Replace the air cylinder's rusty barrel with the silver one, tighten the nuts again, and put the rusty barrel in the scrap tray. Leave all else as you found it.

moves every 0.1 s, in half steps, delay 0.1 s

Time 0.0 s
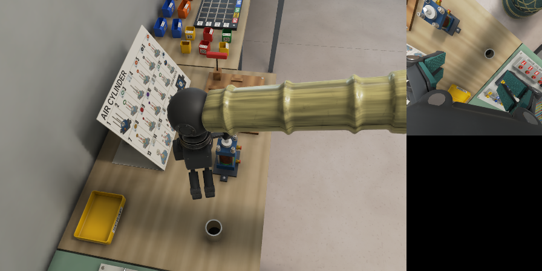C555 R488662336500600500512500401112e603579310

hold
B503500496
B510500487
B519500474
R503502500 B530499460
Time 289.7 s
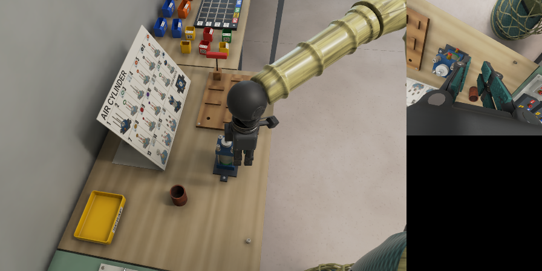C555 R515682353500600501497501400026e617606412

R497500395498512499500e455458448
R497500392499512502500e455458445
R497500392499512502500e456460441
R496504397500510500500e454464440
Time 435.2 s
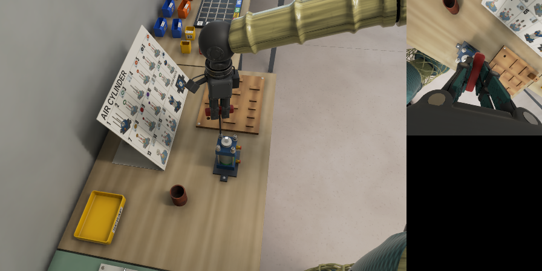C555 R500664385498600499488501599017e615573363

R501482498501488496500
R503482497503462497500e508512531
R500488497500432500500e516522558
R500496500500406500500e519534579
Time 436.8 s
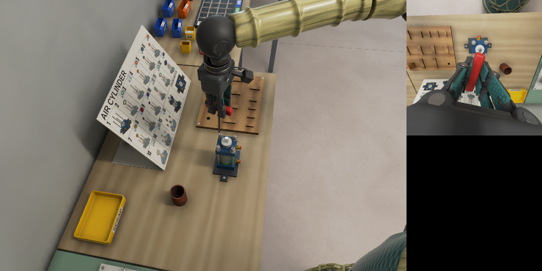C555 R500661385500600500472500404017e617607412

R498500499500388500500e489546538
R500500497500388500500
R501500498500388500500e488542529
R498500499500388500500
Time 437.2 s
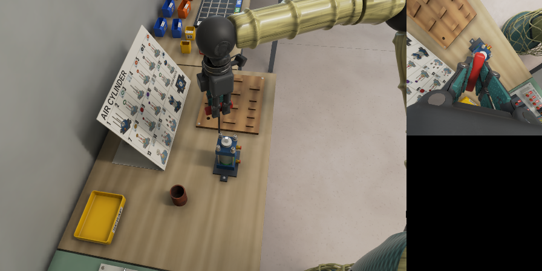C555 R500661385500600500552500415017e615616419

R498500499498390499500e486538525
R498500499498392499500
R498500499499394502500e489536522
R501500498499394502500
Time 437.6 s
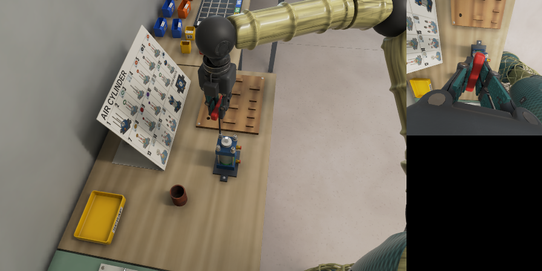C555 R500661385500600500598500480017e612624424

R501500498500392500500e487534518
R498500499500392500500
R498500499500394500500e484532515
R500500500500392500500
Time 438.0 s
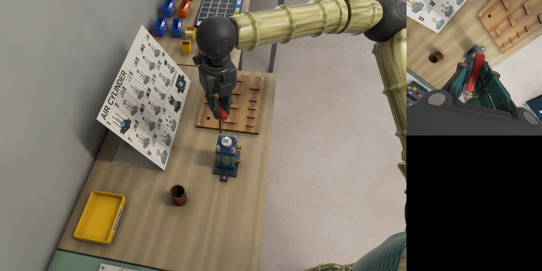C555 R500661384500600500583500556017e609631428

R498500499500392500500e485532514
R498500499500394500500
R498500499500404500500
R501500498498420499500e488522508
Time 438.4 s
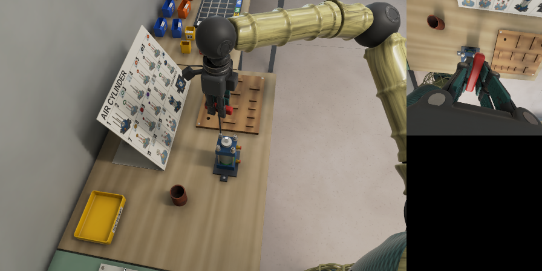C555 R499661385500600500518500598017e606636430

R501500498500444500500
R498504499500468500500
R498506499500486500500
R500508497
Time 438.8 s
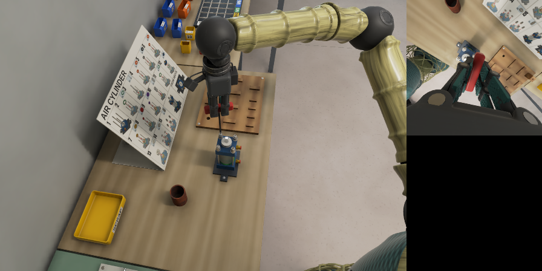C555 R500661384500600500482500598017e605639431

R501508498
R500508500500500500500
R500508500
R500508497
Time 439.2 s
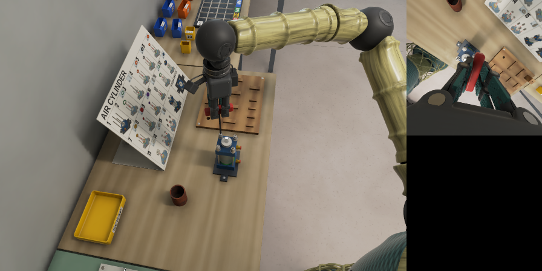C555 R500663384500600500481500598017e605640431

hold
hold
R500502500498504499500
R500500500498530499500e503500500
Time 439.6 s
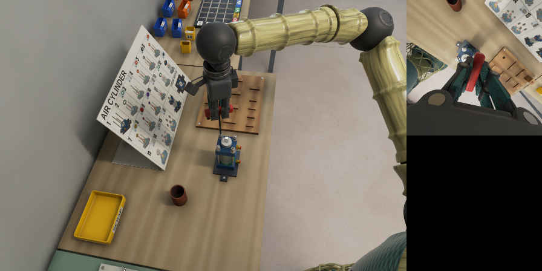C555 R500664384500600500482500598017e605640432

R502500501500560500500
R503500500500584500500
R503500500501598498500e512476492
R502500501500604497500
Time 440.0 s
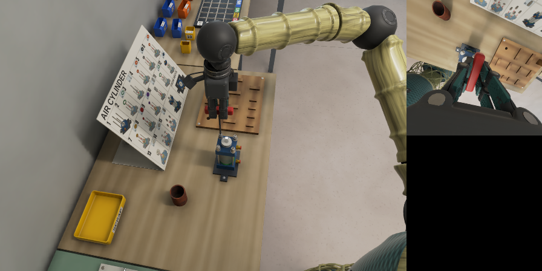C555 R500664385499600500529500596017e608636430

R502500501498606496500e510474488
R503500500500606497500
R504500498500606497500e512470486
R503500497500606497500
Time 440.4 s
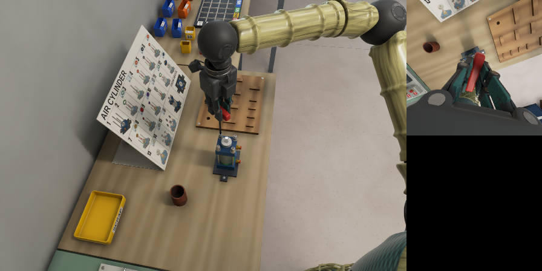C555 R500664385499600500588501547017e611630428

R503500497500606497500e510470485
R503500497498606499500
R503500497498606499500e511470483
R503500497498608499500
